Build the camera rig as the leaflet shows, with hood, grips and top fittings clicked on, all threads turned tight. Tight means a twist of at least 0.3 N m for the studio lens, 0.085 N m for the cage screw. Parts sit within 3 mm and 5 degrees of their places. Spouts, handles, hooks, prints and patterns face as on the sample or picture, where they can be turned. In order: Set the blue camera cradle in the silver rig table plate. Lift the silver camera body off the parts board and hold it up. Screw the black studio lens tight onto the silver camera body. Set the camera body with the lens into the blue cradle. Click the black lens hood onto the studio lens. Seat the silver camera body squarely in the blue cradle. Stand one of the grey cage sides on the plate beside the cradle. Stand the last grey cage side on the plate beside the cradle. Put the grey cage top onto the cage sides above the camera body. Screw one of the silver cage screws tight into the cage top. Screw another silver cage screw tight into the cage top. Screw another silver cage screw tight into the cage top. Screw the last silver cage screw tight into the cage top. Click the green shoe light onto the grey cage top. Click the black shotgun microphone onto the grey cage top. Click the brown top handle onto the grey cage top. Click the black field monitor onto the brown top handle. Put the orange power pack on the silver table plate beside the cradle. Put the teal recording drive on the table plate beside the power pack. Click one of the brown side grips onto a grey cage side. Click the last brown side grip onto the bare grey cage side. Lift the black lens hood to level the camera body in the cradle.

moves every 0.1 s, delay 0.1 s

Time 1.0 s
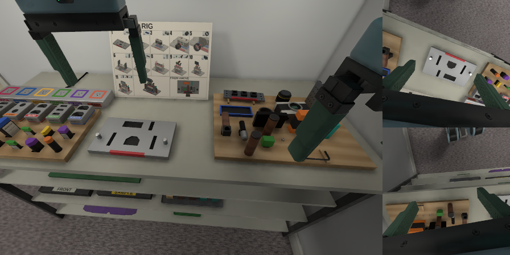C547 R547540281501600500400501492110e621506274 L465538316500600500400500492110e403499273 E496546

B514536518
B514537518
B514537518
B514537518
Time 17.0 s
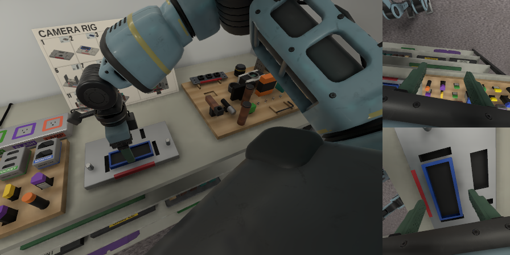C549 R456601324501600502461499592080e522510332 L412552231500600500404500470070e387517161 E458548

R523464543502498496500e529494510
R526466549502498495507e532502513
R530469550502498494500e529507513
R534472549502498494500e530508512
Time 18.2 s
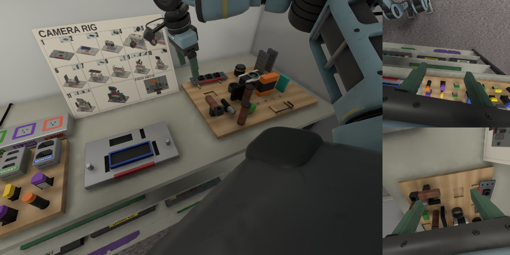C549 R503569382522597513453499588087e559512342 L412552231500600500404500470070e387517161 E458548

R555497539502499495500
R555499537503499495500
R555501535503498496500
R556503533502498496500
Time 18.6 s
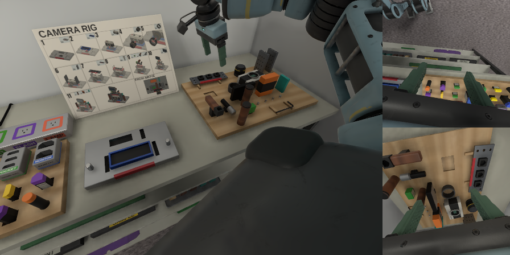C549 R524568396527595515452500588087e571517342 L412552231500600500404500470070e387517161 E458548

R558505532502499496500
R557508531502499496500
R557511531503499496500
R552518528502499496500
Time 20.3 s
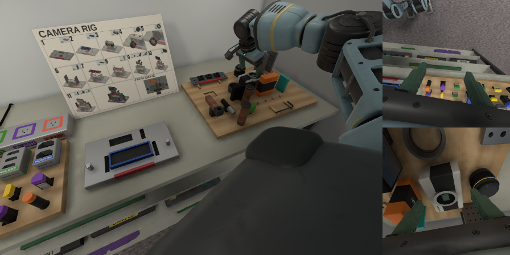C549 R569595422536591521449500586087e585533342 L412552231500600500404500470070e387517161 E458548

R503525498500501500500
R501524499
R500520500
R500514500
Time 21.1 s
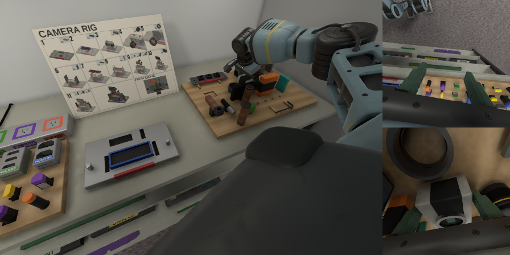C549 R570608421537591521450501586087e584539343 L412552231500600500404500470070e387517161 E458548

R500500500499500500460
R500500500500500500460
R500500500500500500490
R500500500500500500490
R500500500501500500490
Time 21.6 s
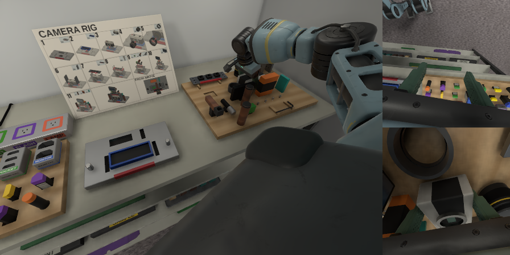C549 R570608421537591520450501586079e584539343 L412552231500600500404500470070e387517161 E458548

hold
hold
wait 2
R500500500500500500510
R500500500500500500506
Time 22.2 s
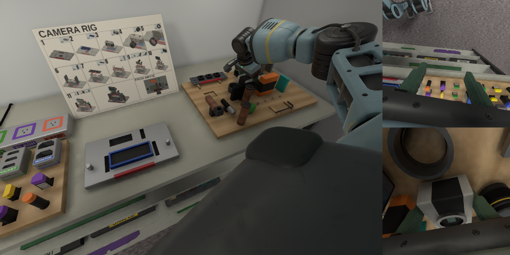C549 R570608421537591520450501586079e584539343 L412552231500600500404500470070e387517161 E458548

hold
hold
R502500501
R503499502
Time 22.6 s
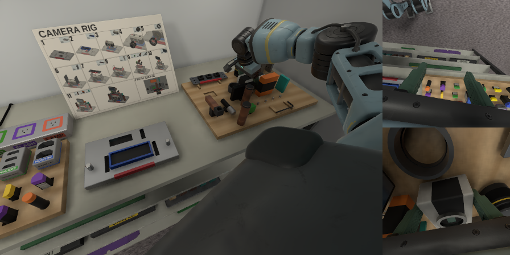C549 R570608421537591520450501586085e584539343 L412552231500600500404500470070e387517161 E458548

R503499502
R501499502500501500500
R499500502
R499500501500501500500
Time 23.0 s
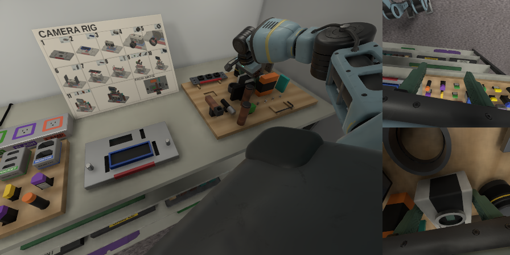C549 R571607422537591520450501587085e583539343 L412552231500600500404500470070e387517161 E458548

hold
hold
R500500500501500500460
R500500500501500500460
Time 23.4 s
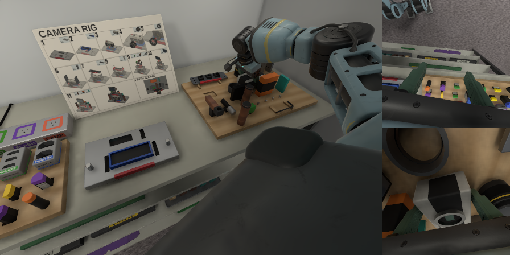C549 R571607422537591520451501587085e583539343 L412552231500600500404500470070e387517161 E458548

R500500500500500500460
R500500500500500500490
R500500500500500500490
R500500500500500500490
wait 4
R500488500
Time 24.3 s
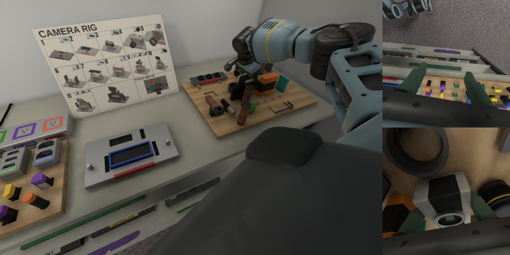C549 R571607422537591521451500587074e583539343 L412552231500600500404500470070e387517161 E458548

R500473500500499500500e504486499
R496456498501496499500
R490448494503491498500
R481455490507483497500
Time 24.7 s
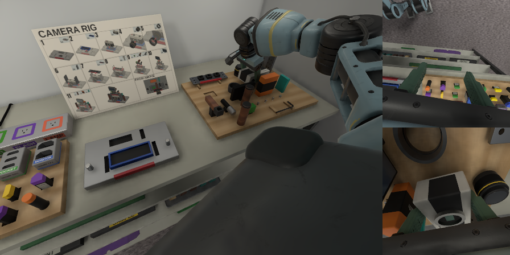C549 R570598421537590522449500586074e585534342 L412552231500600500404500470070e387517161 E458548

R475468487509476496500
R470478484510472495500
R467482483511470495500
R466484482511469495500
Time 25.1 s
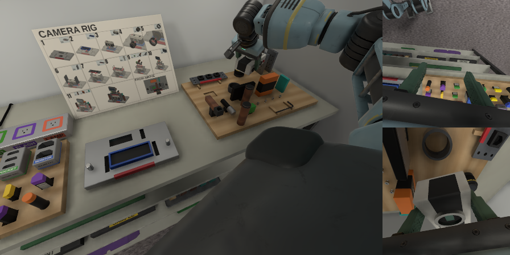C549 R560583416531585543424495564074e597532337 L412552231500600500404500470070e387517161 E458548

R465484482511469495500
R465484481511470495500
R465485479511470495500 L500499500
R465486478511469495500 L502492502499498500500
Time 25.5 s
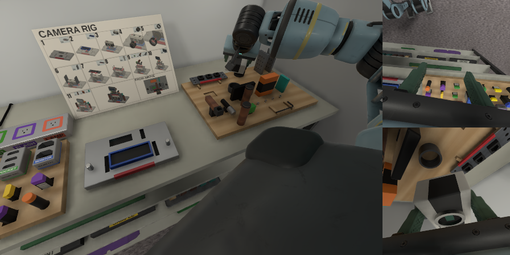C549 R545577408511574566403494522074e605535332 L412552231500600500404500470070e387517161 E458548

R465487476511469495500 L505483504497494500500
R466489474511469495500 L512482511493487499500
R466490473511470495500 L518488517489480498500
R466490472511470495500 L522493522487475497500e506477542
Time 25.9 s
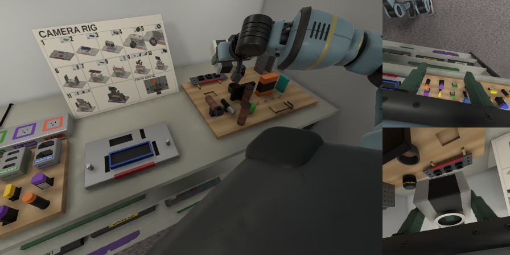C549 R529572398482563575403502475074e611538328 L415547234501600495408499461070e387513167 E458548

R465489471511469495500 L524493523486472497500e509478542
R465489470511469495500 L525493523485471498500e511480541
R466490469511469496500 L525494523485471498500e512483539
R466491468511469496500 L523495524486471497500e512487535
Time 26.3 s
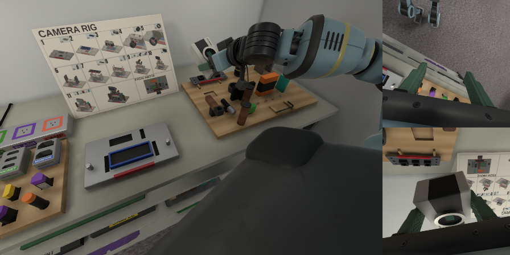C549 R514567385453554569425516436074e615541325 L425543243511597477430491429070e391503185 E458548

R467493466510469495500 L522495523486471497500e512491531
R467494463510469495500 L520496522485471497500e511494528
R468494462511469496500 L519497521485471497500e510496525
R468495461511469496500 L519497521486471497500e509497521
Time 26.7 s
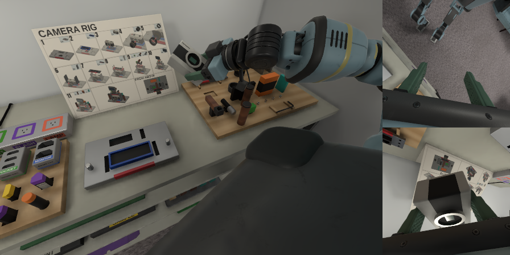C549 R500565370428549549463532413074e615541325 L434541253528589464465475410070e396498199 E458548

R469497461510469495500 L518498521486471497500e508498518
R469497460510469495500 L516498521486472497500e507499515
R470497460510469496500 L514499521485472497500
R472497459510469496500 L513500520485471497500
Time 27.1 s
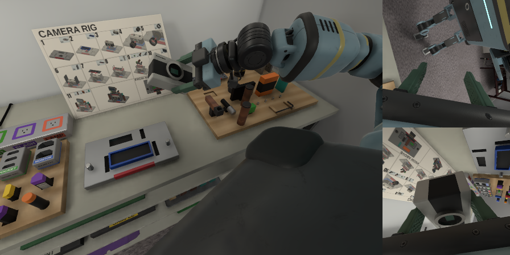C549 R487563353415550519507547412074e610537329 L442540263548579462503455411070e400498208 E458548

R472498458511469495500 L511501519485471497500
R473500457511469495500 L510502519486471498500e496508503
R474501456510468496500 L509503519486471498500
R476502455510468496500 L507503519486471497500
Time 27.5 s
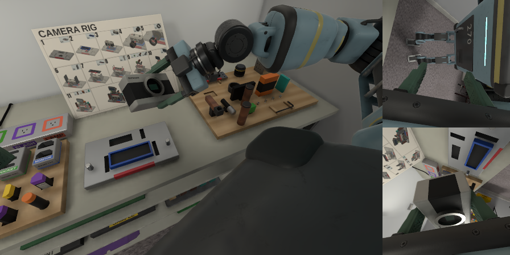C549 R477563337416554492543557430074e598532336 L446540270564570468532439428070e400500211 E458548

R477503455511469496500e456487515 L505504518485471497500
R478502457510471496500 L503505517485471497500e492509494
R479502460509472496500 L502505516486472497500
R482501466508475497500 L501507516486473497500
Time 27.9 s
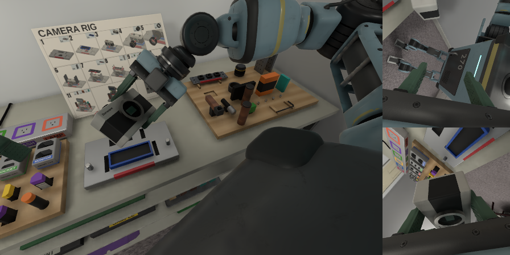C549 R466564316433565463574560472074e579526343 L449542279578562487555423467070e398502209 E458548

R486502472507480497500 L501510515487474498500e493505491
R490501479505485498500 L501518512490479498500e492509493
R493501484503489499500 L500526508493486499500e493511497
R496501492501494500500 L499527505496493499500e495511501
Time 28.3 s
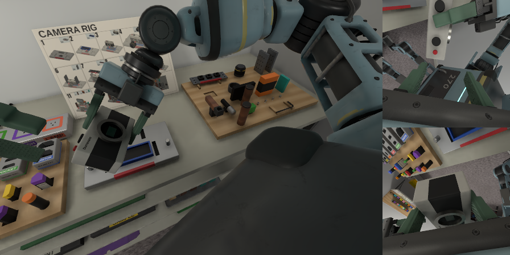C549 R459566303451572451581558503074e562524345 L450548286581558506558418504070e395505206 E458548

L500522502499497500500
L500513500
R500498500500500500500
L500501500500500500500
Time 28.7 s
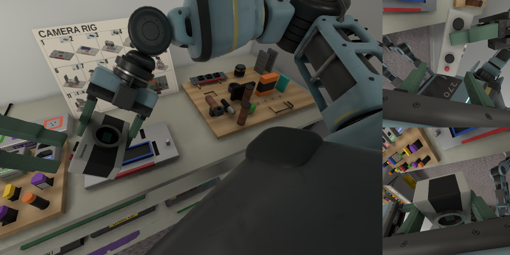C549 R458566301454573450581558509074e559524345 L449557287581558509557418511070e393509207 E458548

R500499500
hold
L501499500
hold
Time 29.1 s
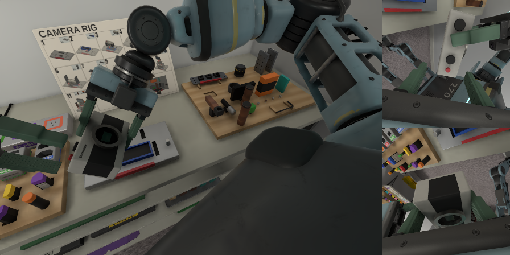C549 R458566301454573450581557509074e559524345 L449557287581558509557418511070e393509207 E458548

L501499500
L501499500
hold
hold
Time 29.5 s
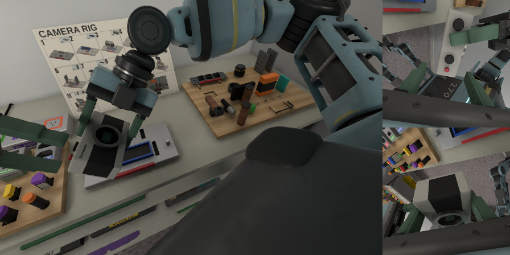C549 R458566301454573450581557509074e559524345 L450557287581558509557418511070e393509207 E458548

L508504501
L516509502499500499500
L519512503
L519513502499500500500
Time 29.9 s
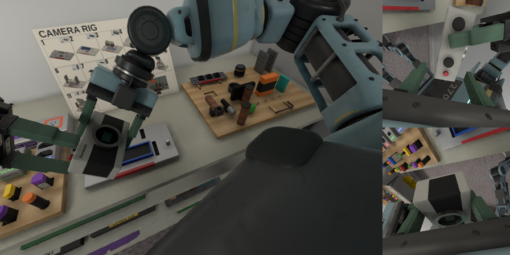C549 R458566301454573450581557509074e559524345 L454559287582557509556418511070e393509208 E458548

L515511501
L511508501
L505504500
L502501500
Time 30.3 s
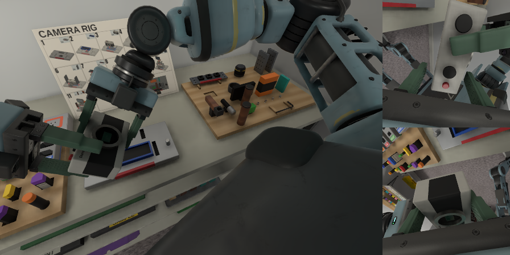C549 R458566301454573450581557509074e559524345 L460563288582557508556418511070e394511212 E458548

hold
L500500500500500500460
L500500500500500500460
L500500500500500500460
L500499500500500500460
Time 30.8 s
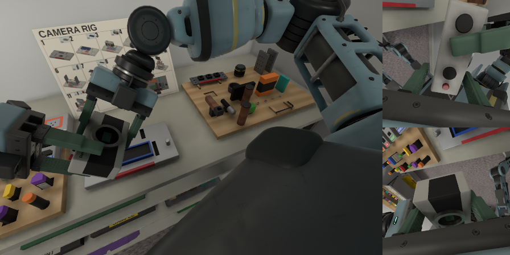C549 R458566301454573450581557509074e559524345 L460564288582557509556418512063e394511212 E458548

L500500500500500500460
L500499500500500500490
L500500500500500499490
L500500500500500499490
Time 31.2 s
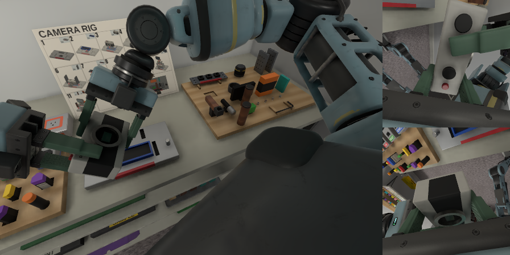C549 R458566301454573450582557509074e559524345 L460563288581558508557419512042e395510212 E458548

hold
R500498500500500502500
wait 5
L499501500
hold
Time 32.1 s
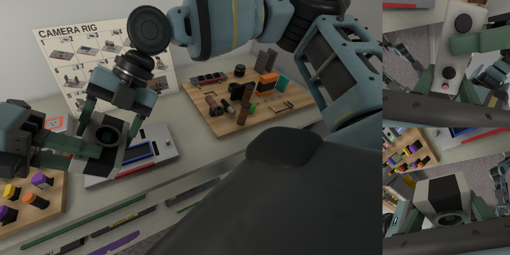C549 R458566301454573450582557509074e559524345 L460563288581558508557419511042e395510212 E458548

hold
R501498500
hold
R501499500500499501518
hold
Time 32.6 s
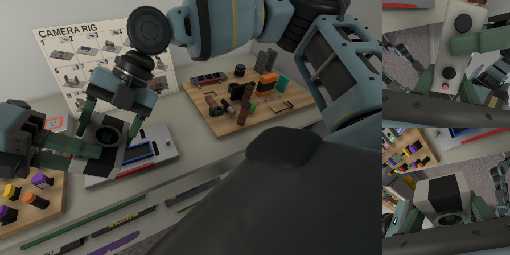C549 R458567301454574450582557509074e559524345 L460564288581558508557419511042e395511212 E458548

R500500500
R500501500499500500500 L500498500
R501499501
R506492506
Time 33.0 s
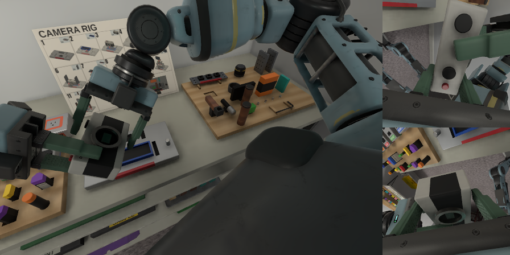C549 R458566301454573449581557509092e559524345 L460564288581557508556418512042e394511212 E458548

R512483512500501500500
R518474521499504501500
R523470528498509502500e536495495
R525480535495518504500e546503493
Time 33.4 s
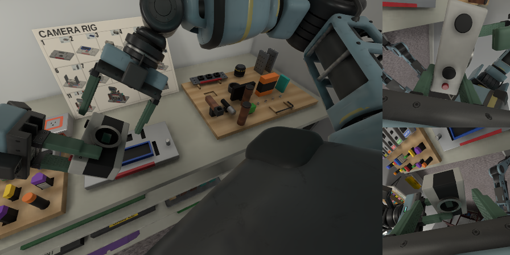C549 R462559307452573450581558506092e565523345 L460564288581557508556418512042e394511212 E458548

R526492540492526505500e555511490 L500498500501501500500
R527499544491530506500e556516486 L499494502503504503500
R527500545491530506482e552517483 L499492504505508506500
R527502545491530506500e546518481 L498495506507514510500
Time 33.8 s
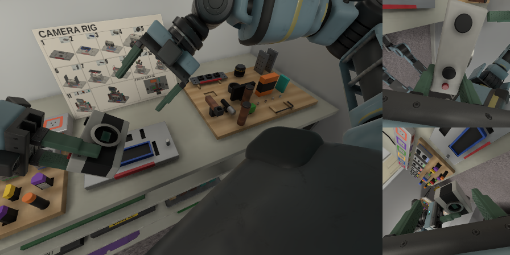C549 R475554326430563467571563468091e587527340 L459563289580560506559420508042e395510213 E458548

R527502545492530506500e543517479 L496500509510519514500
R528503545492530506500 L495504512512523516500
R529503545491530506500 L494506513512524517500e523490525
R529504546491530506500 L494510513512524518500e524491525
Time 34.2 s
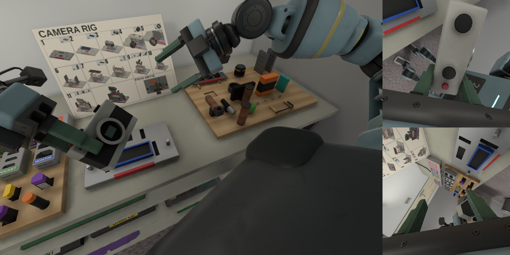C549 R486555345415553494543562434074e606534332 L458563293565575494573435477042e402506221 E458548

R530504546491531506500 L493512514512524518500e522493521
R531505545491530506500 L493515515513524517500e521494519
R532506546491531506500 L493518515513525517500e520496518
R532507545491531506500 L494519515512525518500
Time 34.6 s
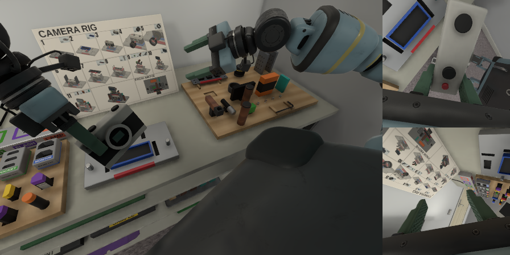C549 R499557365415546526503553415074e617541323 L455569299539591489571462441042e412503231 E458548

R533507545491531506500 L493521516512524518500
R534508546491531506500 L493524516512523517500
R534509545491531506500 L494526514511521515500
R534510544491531506500 L496530511508516511500
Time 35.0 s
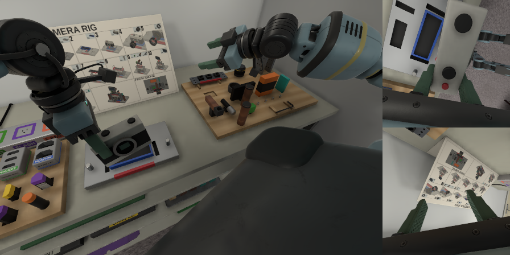C549 R513560384431545556460540418074e620543319 L452580306510599496551492415042e419503237 E458548

R534510543491530506500 L497532507505510506500
R534511543491530507500 L498528504503505503500e503508507
R535512542491531507500 L500520501
R535513541491531506500 L501509500
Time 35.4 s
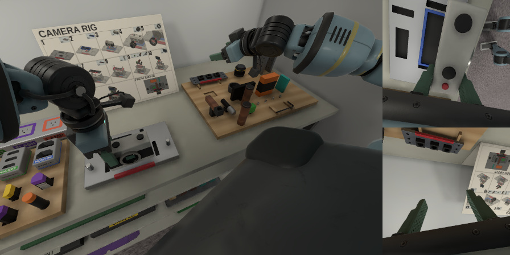C549 R528565403456549576424525440074e619543321 L451592308500600502539502408042e422506242 E458548

R535514540491531506500 L500502499500500499500
R534515539491530506500
R535517538491530506500e477490518 Le499500499
R535518538491531507500e473488520
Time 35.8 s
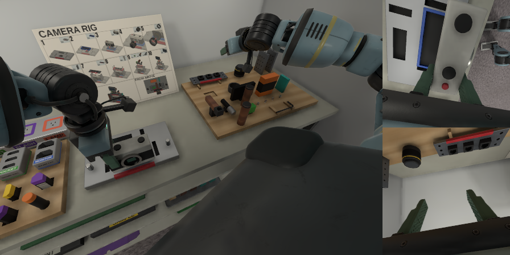C549 R543571421488557581403512478074e612540328 L451594308501600502539502408042e422507242 E458548

R534517537491530507500
R531523535491528506500
R527528531492526505500
R520532521494519504500
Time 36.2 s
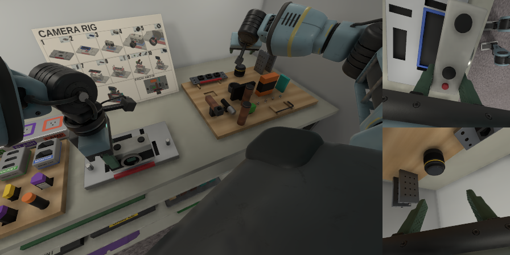C549 R558579437517566573402503520074e599536336 L451594308501600502539502408042e422507242 E458548

R512533512496511502500
R506528505498505501500
R502521502499502501500
R500511501
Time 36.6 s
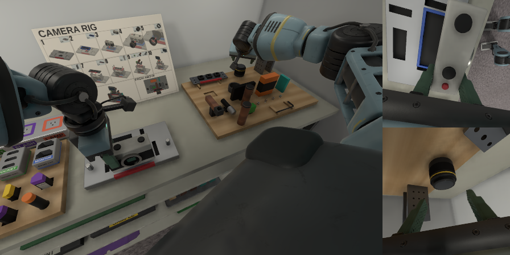C549 R563592442526570566406502535074e589538341 L451594308501600502539502408042e422507242 E458548

R499503500500500500500
hold
hold
hold
hold
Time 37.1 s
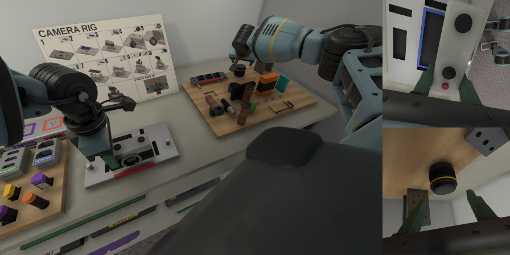C549 R562594442526571566406502535074e588539341 L451594308501600502539502408042e422507242 E458548

L497500507498500497500
L493501515495501495500
L489502519493501495500
L490502520493501495500
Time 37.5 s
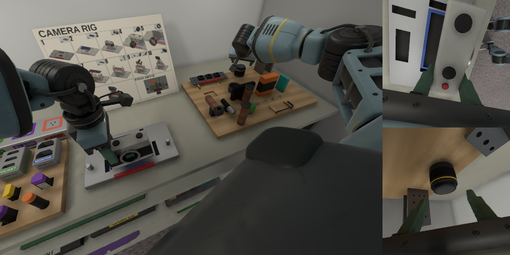C549 R562594442526571566406502535074e588539342 L449594311504600498539497408042e422511244 E458548

L492503515494500495500
L495506510497500497500
L498507505499500499500
L499506501
